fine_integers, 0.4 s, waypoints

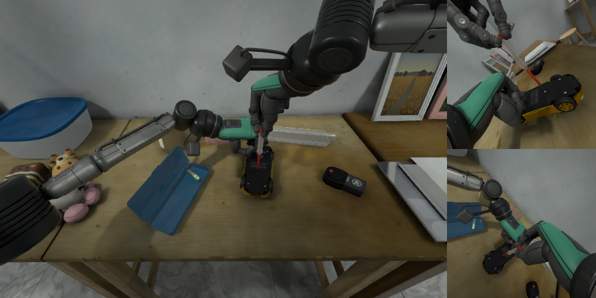R 551 -41 182, 3 0 -100, 94 34 2, 3, tips 15 38 124, 24 56 125, 6 56 125, -10 43 56, -22 42 51. L 614 -48 51, 7 -47 -88, -8 88 -47, 0, tips 21 -44 80, 17 -50 125, 6 -44 74, -10 -40 66, -22 -38 60. Base. Head 5 25. Camera 221 7 420, 74 7 -66, 8 -100 -2
55096,-4132,18206,17989,25497,223,254,1472,3847,12433,2376,5563,12548,589,5639,12498,-1030,4272,5623,-2192,4192,5126,61368,-4790,5137,-1535,29974,-7521,0,2082,-4372,8035,1704,-5025,12521,589,-4371,7433,-991,-4004,6630,-2197,-3843,5978,0,0,0,806,4292

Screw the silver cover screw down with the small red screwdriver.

55318,-4235,18276,6799,30580,420,0,1674,4894,12136,2187,4966,12370,581,5209,12296,-1064,4225,5574,-2124,4101,5201,61399,-4787,4978,-1539,29994,-7508,0,2078,-4382,8030,1602,-5331,12523,587,-4371,7424,-1001,-3979,6666,-2202,-3842,6021,-1,8,-2,777,4292
